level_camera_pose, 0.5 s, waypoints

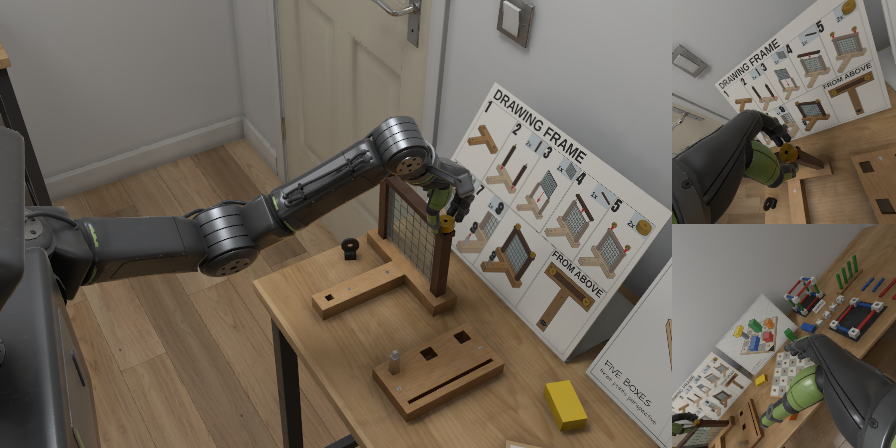R 167 703 341, 17 37 91, 92 27 -28, 96, tips 15 -12 123, 21 106 124, 4 106 125, -13 107 122, -28 104 102. L 169 853 938, 1 100 -1, -71 -1 -71, 33, tips 16 -23 124, 24 -70 125, 6 -72 126, -10 -41 58, -22 -40 53. Base. Camera 1052, -1 68 74, 100 1 0
R542676335517537591592527472096t500500500i500500500m500500500r500500500l500500500 L542713485501600499429499429033t500500500i500500500m500500500r500500500l500500500 B500500500

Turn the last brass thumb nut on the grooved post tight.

R542676335517537591592526472096 L543713484501600500497500400010t500488498i499506499m501508499r500500505l501501505
